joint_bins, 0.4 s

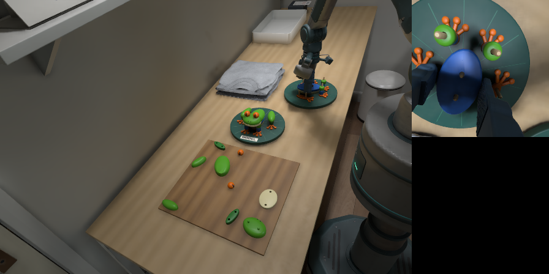R joints 52 47 109 7 28 -54, 352 -384 49, 0 8 -100, 6 99 8, 62. Torso joints 268. Base. Camera 302 673 748, 38 -65 -66, -92 -35 -18

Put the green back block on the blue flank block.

124 106 134 126 143 142 176 128 128 128 128
